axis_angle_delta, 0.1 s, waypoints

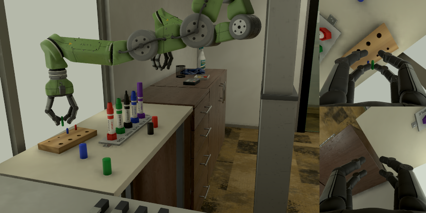R 443 -351 204, 0 -1 -100, 50 87 -1, 31, tips 19 -24 147, 18 24 146, -18 23 147, -18 -23 146. L 604 292 93, 1 0 -100, 72 69 0, 22, tips 19 19 147, 18 -19 147, -18 -10 144, -18 10 144. Base. Camera -64 1125 398, 33 -91 -25, -94 -33 -2

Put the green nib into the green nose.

right position: -0.1 -0.1 0.0; rotation: 0.04 -0.22 -0.97 0.8; gripper: 3.1; thumb: 0.0 0.1 -0.1; index: 0.0 0.0 0.0; middle: 0.0 0.0 0.0; ring: 0.0 0.0 0.0
left position: -2.0 -1.6 1.8; rotation: 0.26 0.23 0.94 1.3; gripper: 2.3; thumb: 0.0 0.0 0.0; index: 0.0 -0.1 0.0; middle: 0.0 0.5 -0.2; ring: 0.0 -0.5 -0.2
base: 0.0 0.0 0.0
